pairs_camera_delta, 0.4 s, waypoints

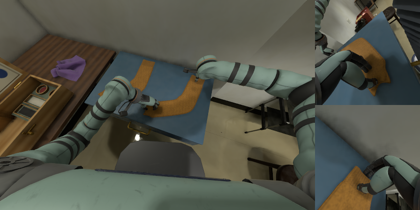R 230 -157 608, 1 41 91, 46 -81 36, 27, tips 12 19 105, 17 59 105, 3 59 105. L -37 17 534, 1 41 91, -99 10 -3, 26, tips 13 -20 104, 18 -58 105, 4 -58 105. Base. Head 4 55. Camera 1287, -1 -41 -91

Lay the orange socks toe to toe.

R: position x=+1 y=+1 z=+2 rotation rx=-0.1 ry=+0.2 rz=+0.5 grip=-5 thumb thumb_x=+0 thumb_y=+5 thumb_z=+0 index index_x=+0 index_y=-4 index_z=+0 middle middle_x=+0 middle_y=-4 middle_z=+0 | L: position x=+1 y=+1 z=+2 rotation rx=+0.4 ry=-0.3 rz=-0.4 grip=-4 thumb thumb_x=+0 thumb_y=-4 thumb_z=+0 index index_x=+0 index_y=+4 index_z=+0 middle middle_x=+0 middle_y=+4 middle_z=+0 | base forward=+0 left=+0 turn_left=+0.0
